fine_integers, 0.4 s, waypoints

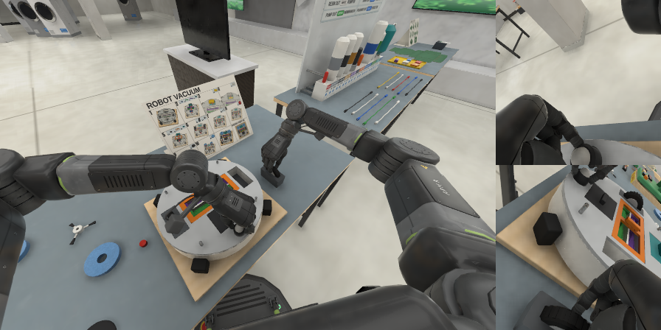R 484 -204 891, 0 0 -100, -50 86 0, 6, tips 15 32 125, 15 63 125, 7 44 74, -10 40 66, -22 39 60. L 265 -32 924, 1 0 -100, 48 87 0, 16, tips 14 -25 124, 15 -67 125, 6 -45 63, -10 -43 55, -22 -42 51. Base. Head -11 46. Camera 92 -17 1380, 65 -14 -75, -20 -98 1
48375,-20362,89058,-8170,30297,51,645,1507,3203,12474,1529,6289,12549,654,4407,7438,-989,4016,6630,-2154,3902,5963,26505,-3180,92419,7841,30345,20,1608,1442,-2504,12416,1470,-6724,12509,646,-4499,6300,-1014,-4338,5538,-2186,-4193,5064,0,0,0,-2006,8003

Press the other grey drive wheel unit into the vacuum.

48390,-20390,89071,-8167,30295,65,0,1715,5419,11564,1967,3753,11559,658,4408,7011,-987,4015,6214,-1998,3905,5545,26498,-3224,92188,7880,30381,-92,102,1615,-4820,11716,1799,-4452,11729,647,-4504,6296,-1042,-4283,5555,-2142,-4191,5064,0,6,0,-2004,8001
